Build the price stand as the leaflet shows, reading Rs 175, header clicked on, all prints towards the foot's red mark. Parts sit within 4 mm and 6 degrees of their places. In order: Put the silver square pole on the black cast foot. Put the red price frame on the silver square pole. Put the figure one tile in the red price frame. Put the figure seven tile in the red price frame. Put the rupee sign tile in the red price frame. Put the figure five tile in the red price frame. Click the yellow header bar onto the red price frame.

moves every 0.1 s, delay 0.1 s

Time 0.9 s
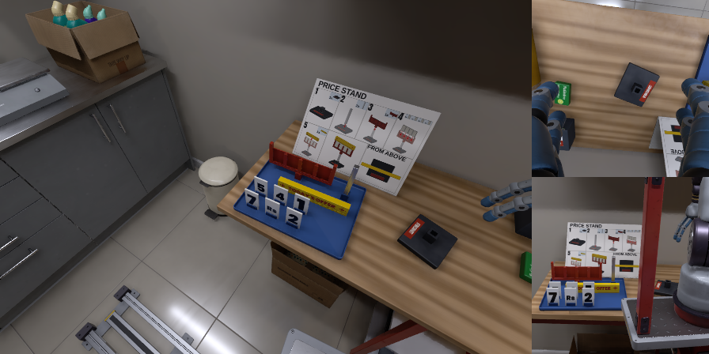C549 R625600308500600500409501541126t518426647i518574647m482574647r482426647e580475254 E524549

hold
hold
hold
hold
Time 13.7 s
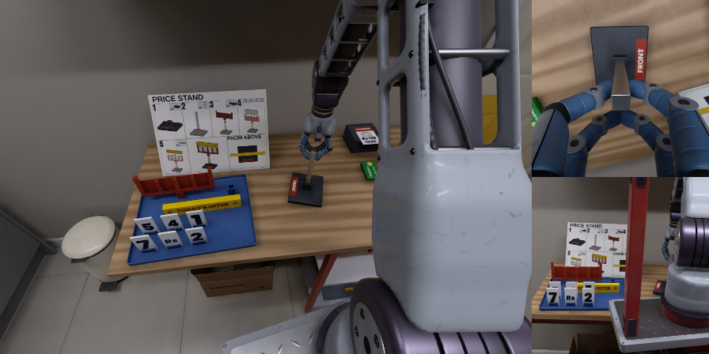C548 R538633398499600500402499518009t518488646i518513646m482505645r482495645e539499336 E483547

R500506500
R500506500
R500506500
R500505500
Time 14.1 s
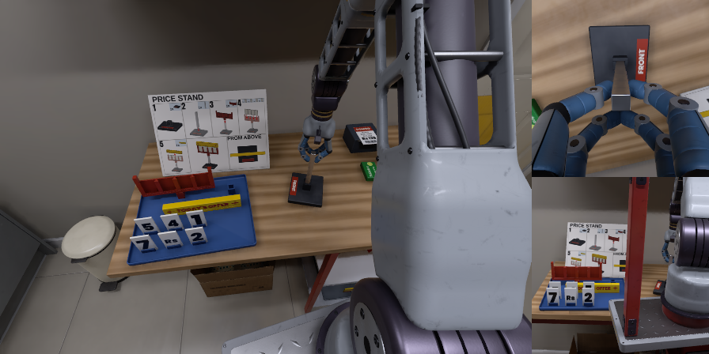C548 R538635398499600500402499518009t518488646i518513646m482505645r482495645e539501337 E483547

R500505500
R500506500
R500505500
hold
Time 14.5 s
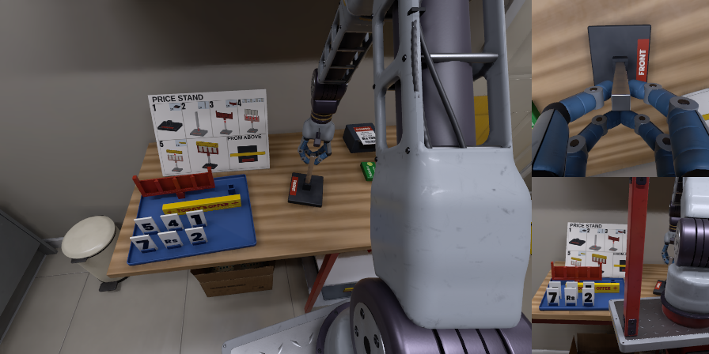C548 R538638398499600500402499518009t518488646i518513646m482505645r482495645e539502339 E483547

R500500500
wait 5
R501500500t500519491i500471485m500474484r500526484
Rt500506498i500491497m500492497r500508497
Rt500499500i500500501m500500501r500500501
Ri500501500m500501500r500499500
Rt500500499
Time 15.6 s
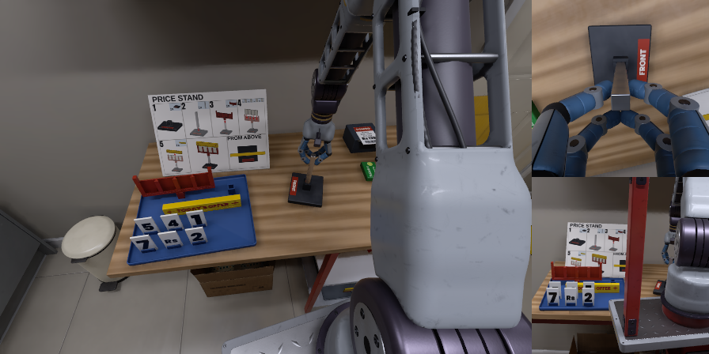C548 R538637398499600500402499519013t518486646i518515647m482506647r482494646e539502339 E483547

Rt500500499i500500499
Rt500497499i500502499m500502499r500498499
Rt500492500i500507500m500509500r500491500
Rt500491501i500508500m500513501r500487501
Rt500495501i500505500m500511501
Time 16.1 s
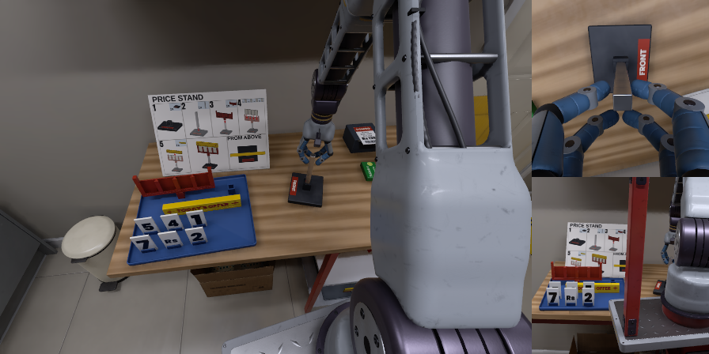C548 R538638398499600500402499518023t518481645i518520646m482512646r482488646e539502339 E483547

Rt500500501i500501501
Ri500498500m500503500r500497500
R500498500i500498500
R500490500
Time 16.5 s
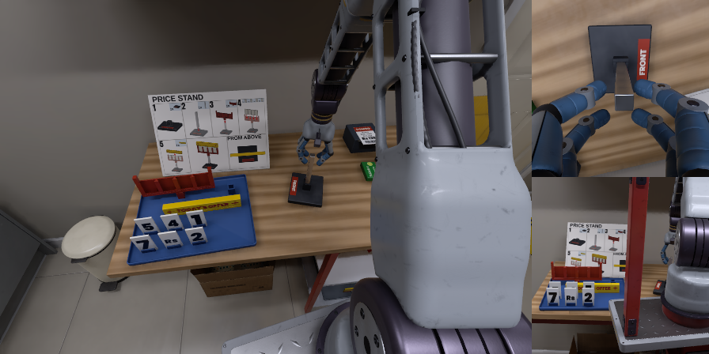C548 R538637398499600500402499518027t518479647i518522647m482520646r482480647e539502339 E483547

R498480500500501500500
R493472499500502500500
R484470499500505500500
R468481497499510500500
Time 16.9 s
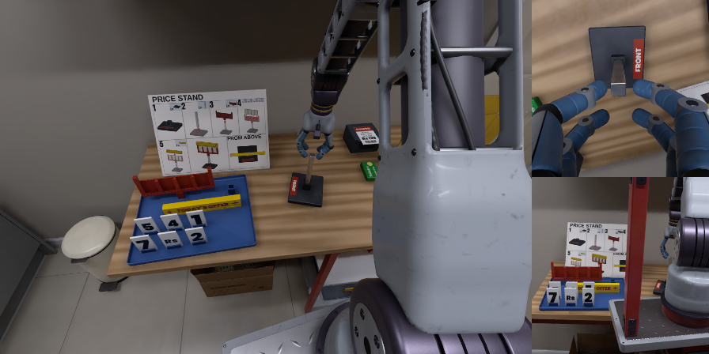C548 R536629398499600501402499521027t518479647i518521646m482521646r482479647e538498335 E483547

R453495496499514500500
R445503495500516499500
R444503495500517500500
R444503495500517500500
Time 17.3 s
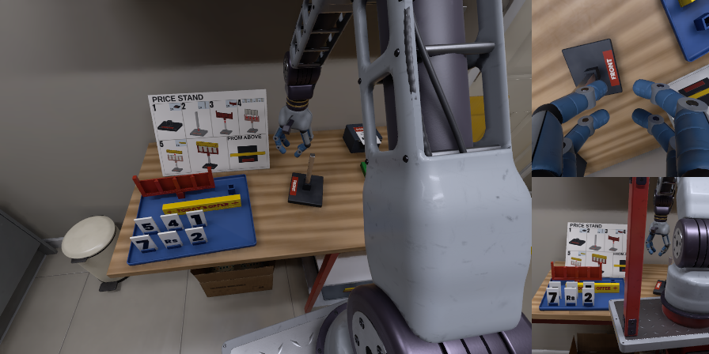C548 R517626397500600501408500540026t518479647i518521646m482521646r482479647e529496332 E483547

R445503495500517500500
R445503494500517500500
R445503494500517501500
R444503495500517501500
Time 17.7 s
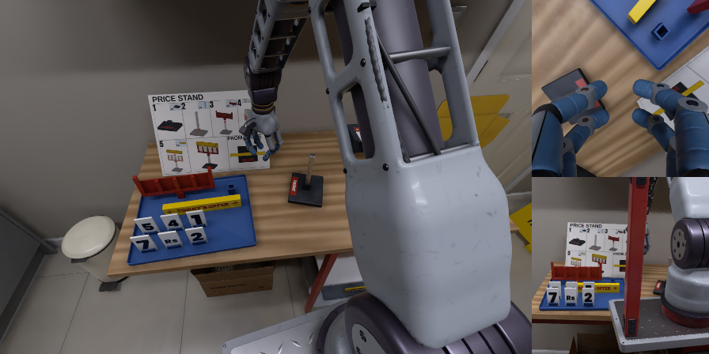C548 R494627395500600500421500561026t518479647i518521646m482521646r482479647e516498331 E483547

R444503495499517500500
R445503495499517500500
R445502495500517501500
R445503495500517501500
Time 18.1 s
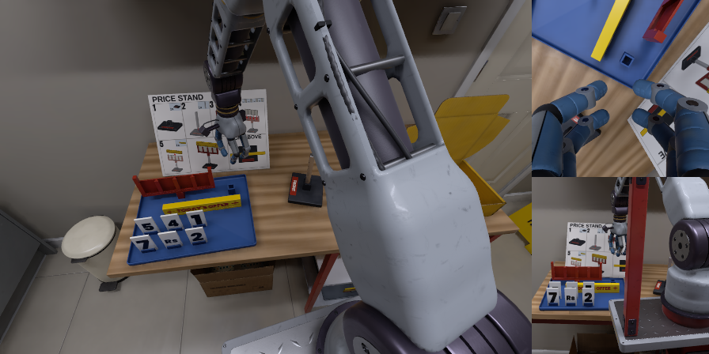C548 R471628393500600500438500578026t518479647i518521646m482521646r482479647e504502331 E483547

R444503495500517500500
R445504495500517500500
R445503495500516500500
R445503495500516501500
